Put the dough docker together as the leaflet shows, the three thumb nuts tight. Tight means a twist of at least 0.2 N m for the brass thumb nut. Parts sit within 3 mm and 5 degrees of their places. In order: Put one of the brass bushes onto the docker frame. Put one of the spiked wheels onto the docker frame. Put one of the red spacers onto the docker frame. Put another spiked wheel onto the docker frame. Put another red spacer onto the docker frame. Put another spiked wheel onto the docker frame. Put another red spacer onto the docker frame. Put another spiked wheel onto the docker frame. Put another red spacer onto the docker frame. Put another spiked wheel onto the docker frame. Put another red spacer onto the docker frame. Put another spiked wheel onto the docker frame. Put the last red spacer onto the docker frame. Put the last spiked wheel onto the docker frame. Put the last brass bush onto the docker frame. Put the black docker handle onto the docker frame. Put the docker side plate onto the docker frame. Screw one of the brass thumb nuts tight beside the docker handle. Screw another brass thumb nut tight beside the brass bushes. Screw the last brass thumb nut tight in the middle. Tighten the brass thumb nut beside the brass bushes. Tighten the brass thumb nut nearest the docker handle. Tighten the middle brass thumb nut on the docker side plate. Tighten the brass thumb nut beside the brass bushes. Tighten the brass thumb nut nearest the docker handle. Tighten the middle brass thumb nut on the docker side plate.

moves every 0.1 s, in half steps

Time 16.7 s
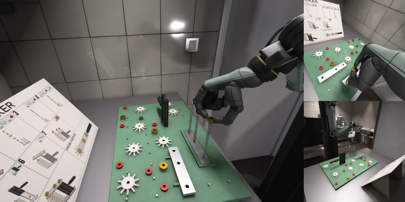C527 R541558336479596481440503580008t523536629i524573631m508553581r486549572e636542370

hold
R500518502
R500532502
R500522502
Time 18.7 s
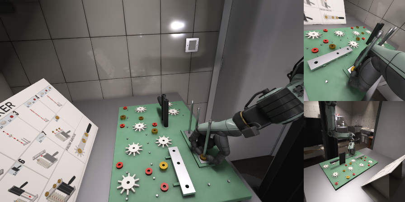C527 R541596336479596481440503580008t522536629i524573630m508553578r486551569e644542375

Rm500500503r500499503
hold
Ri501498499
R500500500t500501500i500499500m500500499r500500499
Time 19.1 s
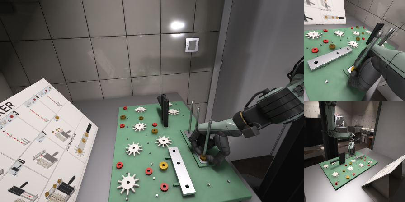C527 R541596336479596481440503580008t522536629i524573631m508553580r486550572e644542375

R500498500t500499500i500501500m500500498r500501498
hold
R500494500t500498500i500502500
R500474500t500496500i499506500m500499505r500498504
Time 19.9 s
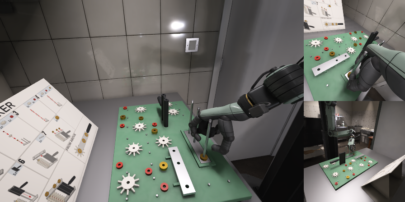C527 R541580336479596481440503580025t522525629i523586631m508552587r486549577e643542374

R498396498
R500398500t500500499m500500501
R498404502
R496424516
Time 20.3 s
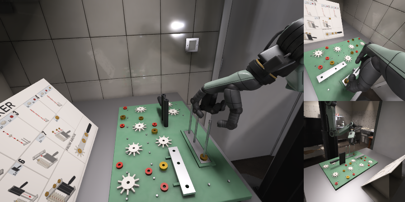C527 R541560336479596481440503580027t522524629i522588631m508552589r486549579e637542370

R492444536
R486466564500502502500
R481484586
R479494600500502502500
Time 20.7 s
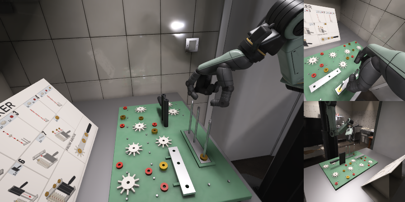C527 R538550349478596481441503580027t522524629i522588631m508552589r486549579e636542370

R479500604500502504500
R479510602
R479520600500502504500
R481536594500504504500
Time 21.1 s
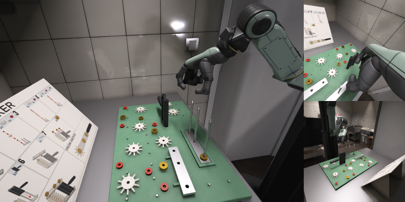C527 R533551371477595480441503581027t522524629i522588631m508552589r486549579e640542372

R483554590502504504500
R483564584502502504500
R486570578500502504500
R486574576500504506500
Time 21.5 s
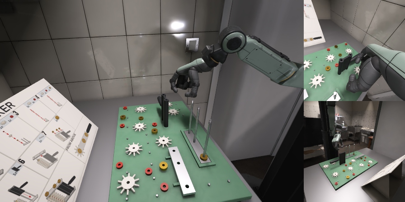C527 R529564390475594479442502581027t522524629i522588631m508552589r486549579e645542371

R486574576
R486574574502504504500
R486576570
R490574554500502504500
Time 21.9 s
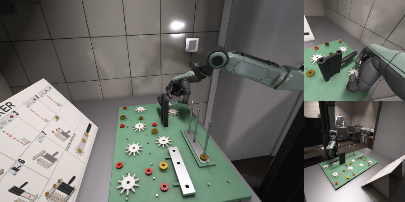C527 R526580406472594480444501583027t522524629i522588631m508552589r486549579e644542370

R492568536
R496556518502502502500
R500542506
R502526500
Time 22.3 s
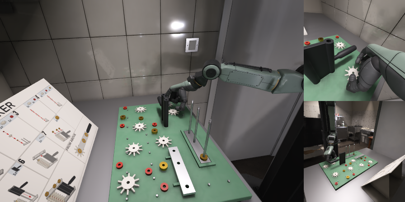C527 R525591411471593480444500583027t522524629i522588631m508552589r486549579e643542370

hold
hold
hold
R498508498500502500500t500501500i500499500
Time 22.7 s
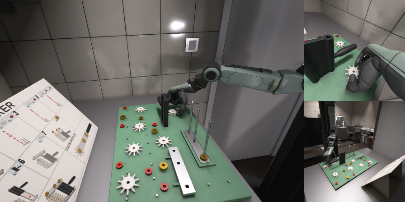C527 R525593411470593480444500583027t522524629i522588631m508552589r486549579e643542370

R498514498500504500500t500503500i500497499m500500499r500500499
R500516498t500501500i500498500m500500501r500500501
R502514500t500501500i500498500m499500500r500500501
R500510500i500500501m500500501
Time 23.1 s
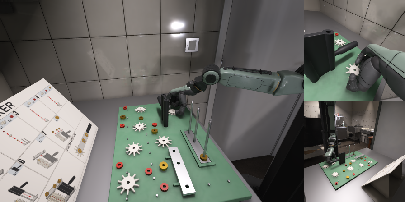C527 R525597411470593481446500584024t522526629i522586630m508552590r486548580e643542370

R500506500i500501500
Ri500501500
hold
Ri500499500
hold
Rt500502500i500498500
Rt500505500i500495500
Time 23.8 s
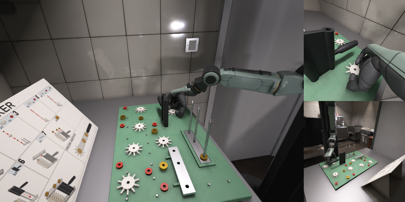C527 R525597411470593481446500584023t522527629i522586631m508552590r486549580e643542370

Ri501495500
Ri501495500
Rt500502500i501495500
Rt500499500i500498500
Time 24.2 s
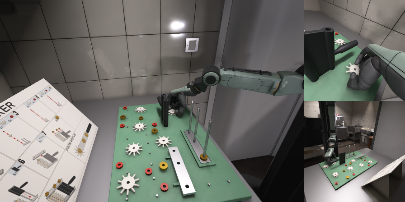C527 R525597411470593481446500584016t522531629i523580631m508552590r486549580e643542370

Ri500498499m500500499r500500499
Rt500502499i500497498m500500497r500500497
Rt501505498i501495498m500499496r500500496
Rm500500496
